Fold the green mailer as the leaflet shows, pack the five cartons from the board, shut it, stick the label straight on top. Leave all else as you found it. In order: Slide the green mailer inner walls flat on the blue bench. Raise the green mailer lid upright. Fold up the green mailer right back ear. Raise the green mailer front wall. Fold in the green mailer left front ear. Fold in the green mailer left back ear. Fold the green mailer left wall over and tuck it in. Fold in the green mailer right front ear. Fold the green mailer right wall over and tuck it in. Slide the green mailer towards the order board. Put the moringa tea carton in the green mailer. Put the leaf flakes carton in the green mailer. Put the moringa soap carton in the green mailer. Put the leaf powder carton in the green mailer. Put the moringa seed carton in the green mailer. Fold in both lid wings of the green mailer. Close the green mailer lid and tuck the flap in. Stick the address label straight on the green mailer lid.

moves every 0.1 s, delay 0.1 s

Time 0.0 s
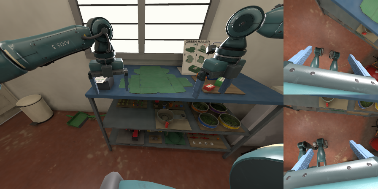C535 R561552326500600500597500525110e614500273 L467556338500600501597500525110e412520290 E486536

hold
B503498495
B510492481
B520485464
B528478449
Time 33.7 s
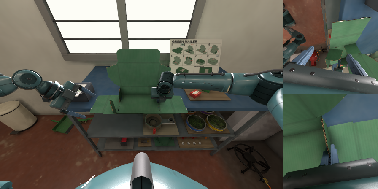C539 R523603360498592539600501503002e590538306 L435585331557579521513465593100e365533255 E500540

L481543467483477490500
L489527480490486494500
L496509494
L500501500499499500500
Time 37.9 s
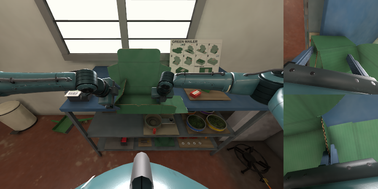C539 R523603360499592539600500502002e590537306 L469585348523583551497448585100e386529290 E500540

L517510506483509506500
L507512506480511504500
L501513505480512503500
L495513502482513505500
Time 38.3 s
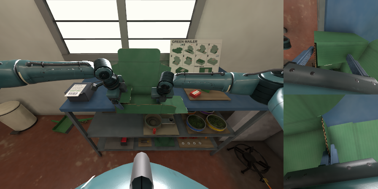C539 R523603361499592539600500502002e590537306 L474588349520594526512471595100e397527299 E500540

L490512498484515508500
L488509493489517512500
L488506489494519514500e512491505
L487503491496521512500
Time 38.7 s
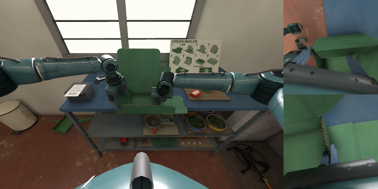C539 R523603360498592539600501503002e590537305 L471591347510599504536492593100e403528303 E500540

L487502495497522508500
L487504500499522505500
L488504503499522502500
L492503503499514501500
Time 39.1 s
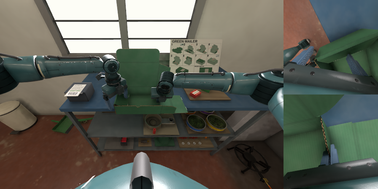C539 R523603360498592539600501504002e590537306 L466592346500600502565498576100e405526304 E500540

L496503501
hold
hold
L496505510506514502460
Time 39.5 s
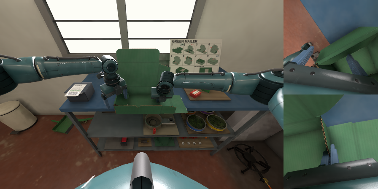C539 R523603360498592539600501504002e590537306 L465592346500600502571499570100e404527303 E500540

L494507519514528503460e495498497
L496507524518532505460
L499504525520531507460
L502504523521528508467
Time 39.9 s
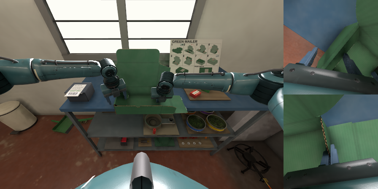C539 R523603360498592539600501504002e590537306 L465594354500597523593492536073e402527303 E500540

L504503520520524509500
L503506518518517509500
L502510516516512507500
L498513512509506503500
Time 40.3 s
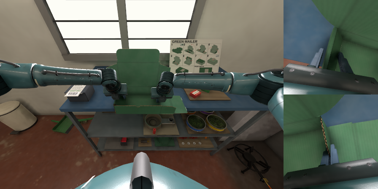C539 R523603360498592539600501504002e590537306 L466595362500587550600499503045e401528302 E500540

L495513509
L495509506e500501500
hold
hold
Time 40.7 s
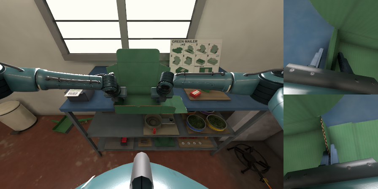C539 R523602360498592539600501504002e590537306 L465599365500584555600500499045e401530303 E500540

hold
L498501501501500500460
L498501501501500500460
L498501501500499500460
L497500501
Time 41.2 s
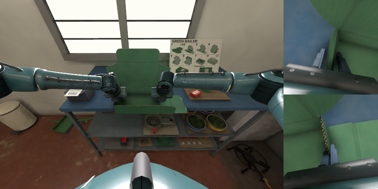C539 R523602360498592539600501504002e590537306 L465599365501583555600500499032e401529302 E500540

L497499501
L498499501
hold
hold
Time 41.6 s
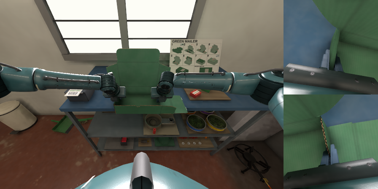C539 R523602360498592539600501504002e590537305 L464599365500584555600500500009e400529302 E500540

hold
hold
L501499502
L501499502500500500500
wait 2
L501504501500500500507
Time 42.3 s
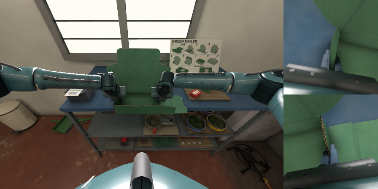C539 R523602360498592539600501503002e590537305 L464598365500584555600500500009e401529302 E500540

L501509501
L501512501
L501515500
L501516500
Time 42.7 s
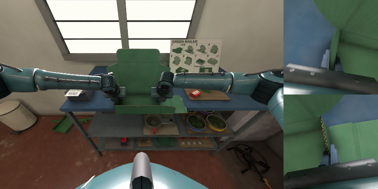C539 R523603361498592539600501503002e590537306 L464599365501583555600500499009e401530302 E500540

hold
hold
R500507498498499499540
R500503498498499500540
R495498499499500505540
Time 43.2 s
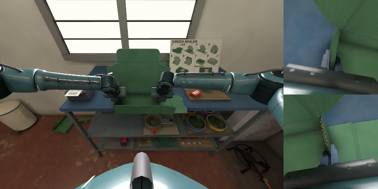C539 R523602360498592539600500504008e590537306 L464599365501583555600500499009e400530302 E500540

R489493501500500511540 L501514500
R489488503501497515540
R489486504502493517540
R487484505501491519540
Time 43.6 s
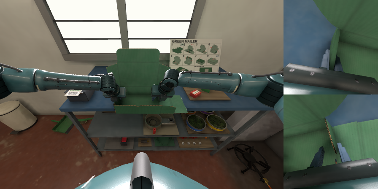C539 R519598360481590539598518507045e594539304 L464599365501583555600500499009e400530302 E500540

R484484504500491519540
R480486504500492518540
R476489505500493517532e502508498
R477491508500494515500
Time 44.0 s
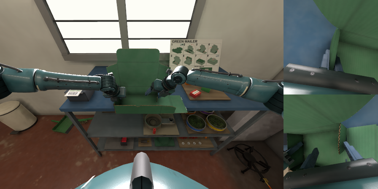C539 R511591362452580536588544519081e599543300 L464599365500583555600500499009e400530302 E500540

R478493510500494513500
R482495512500496509500
R485495514500498505500
R488497513500499503500
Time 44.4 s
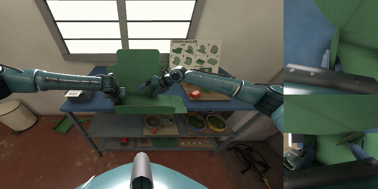C539 R503588366437571532578558525100e597547301 L464600365500583555600500499009e400530302 E500540

R491498511
R495500508
R500498502
R512488486499500500500
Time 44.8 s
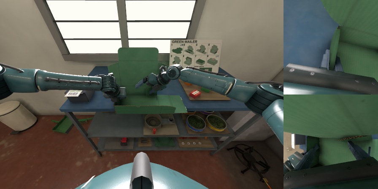C539 R500587369436570532577559525100e592548304 L464600365500584555600500500009e401530302 E500540

R525475472497500500500
R534469468491500500500e533480479
R535472469485500499500e526482481
R532482462483500498500e524489480
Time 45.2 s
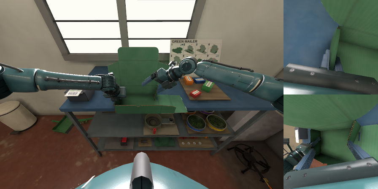C539 R511575358436573526577561520100e603541297 L464599365500584555600500500009e401530302 E500540

R527494453483500496500e522492480
R523503448482500495500e521494479 Le502506502
R520510450483500495500
R514529465488500496500
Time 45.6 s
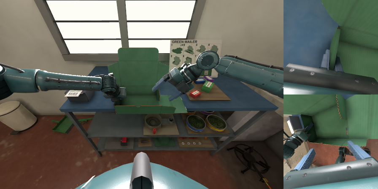C539 R522573337440580507580559505100e613538288 L464600365500584555600500500009e401530302 E500540

R508544484493500498500
R503535508
R500517526
R495506534
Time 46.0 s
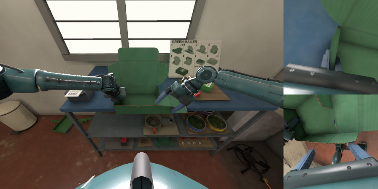C539 R525587334442582501582558500100e615543285 L464600365500584555600500500009e401530302 E500540

R491502534e479499522
R484501531e477498522
R476501525e475499522
R469501517e474500521
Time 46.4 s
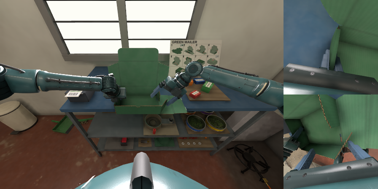C539 R519588347442582500582558500100e607544294 L464601365500584555600500500009e401531303 E500540

R466501508e476500518
R467501498e481499513
R469501489e485497510
R473501480
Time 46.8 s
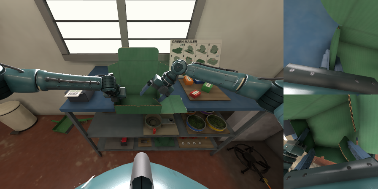C539 R505587348443582500582557500100e596544302 L464600365500584555600500500009e401531302 E500540

R479501476
R489501484
R499498497
R517486516
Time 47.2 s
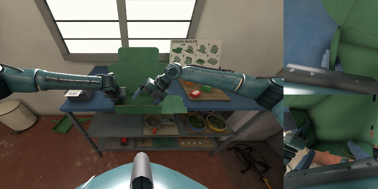C539 R498587341443582501582557500100e595542303 L464600365500584555600500499009e401530302 E500540

R534473529499501500500
R547470522496507500500
R552476508493514501500e531489477
R549489496489521503500e536492470
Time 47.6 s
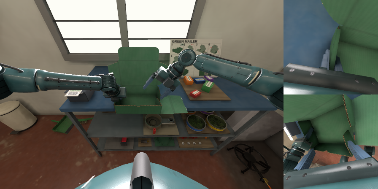C539 R514575349442582502581558491100e600539299 L464600365500584555600500499009e401530302 E500540

R542502489486527503500e535498467
R538508486485530503500
R537509485485530503500
R537510485484530504500
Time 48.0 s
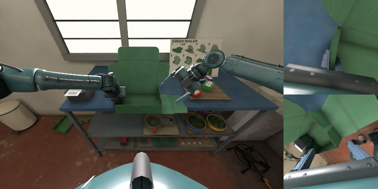C539 R533575343441580510566555449100e615537286 L464599365500584555600500499009e401530302 E500540

R535511485484530504500
R533515483484529504500
R532520480484529505500
R529529474483528506500
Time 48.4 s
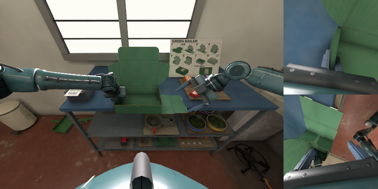C539 R548580336442579517531541414100e625538269 L464599365500584555600500499009e401530302 E500540

R525538469482527508500
R523545465481527510500
R520544466483524510500
R512528479489514506500
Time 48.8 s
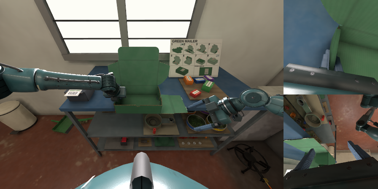C539 R559597321439577521488517402100e631541250 L464599365500584555600500499009e401530302 E500540

R504510494496505502500
hold
hold
hold
hold
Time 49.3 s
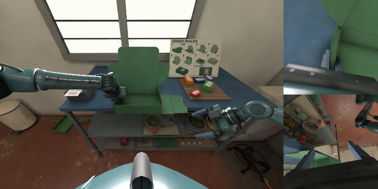C539 R561602318438576521479511403100e632541244 L464599365500584555600500499009e401530302 E500540

R500501502
R499502502
hold
R500501501
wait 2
R499516507
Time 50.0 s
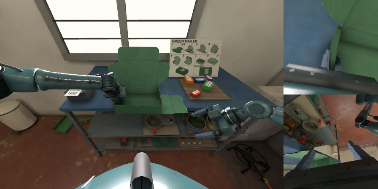C539 R561602318438576521479511403100e632541244 L464599365500584555600500499009e401530302 E500540

R497531515
R495532523e494506532
R493521527
R489497520
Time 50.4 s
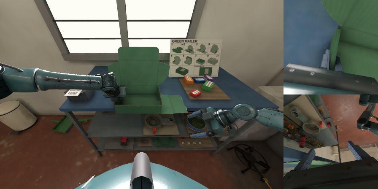C539 R560612324438576521480510403100e631544253 L464599365500584555600500499009e401530302 E500540

R485475510500500499500
R484462505501501497500
R481460503502501494500
R478463503505500490500
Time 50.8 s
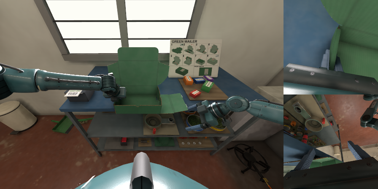C539 R555604330440577523478512403100e629543258 L464600365500584555600500500009e400530302 E500540

R476466505508500487500
R474470507510499485500
R473474509513498484500
R465479512515499486500
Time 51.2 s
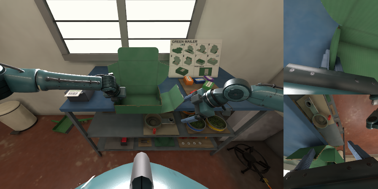C539 R546589331456584533480526406099e627538264 L464600365500584555600500500009e401530303 E500540

R463486515515500489500
R466494518512500489500e472509544 Le501505501
R470499520510500488500e466529544 Le501504501
R471503524507501489500e462534541
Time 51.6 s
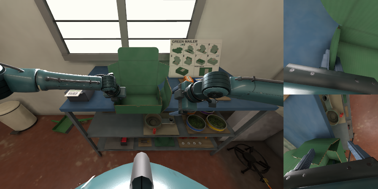C539 R532582337472582550487549414100e617537283 L464600365500584555600500500009e401530302 E500540

R472505529505502492500e461523535
R472508526500499494500e463518528
R472510515494495497500e470513520
R475512508488492499500
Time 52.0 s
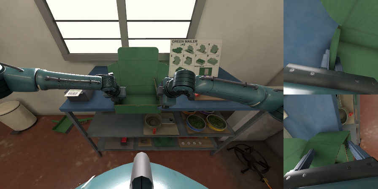C539 R520584347484581556493555417100e601548298 L464600365500584555600500500010e401530302 E500540

R482514506483490498500
R492513506480488498500
R499513505479488498500
R505514504481488496500
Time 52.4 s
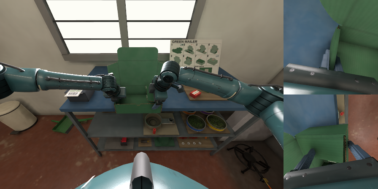C539 R512588350480593532507534406100e591549304 L464600365499584555600500501009e401530303 E500540

R509513501484486493500
R512509495488484490500e490490506
R513506490492483488500e493485505
R513504489495481488500e493490504
